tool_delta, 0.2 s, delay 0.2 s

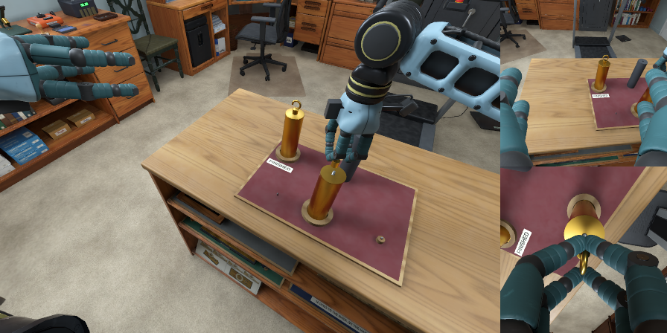R 182 324 325, 0 100 0, -1 0 -100, 0, tips 19 -4 130, 19 7 131, -19 4 130, -19 -7 130. L -210 141 320, 62 29 73, 77 -7 -63, 112, tips 19 66 131, 19 -66 131, -19 -66 131, -19 66 131. Camera 562, 0 74 67, 100 0 0

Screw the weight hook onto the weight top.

R503501509500500437500t500503498i500495498m500496498r500505497 L500500500500500500500
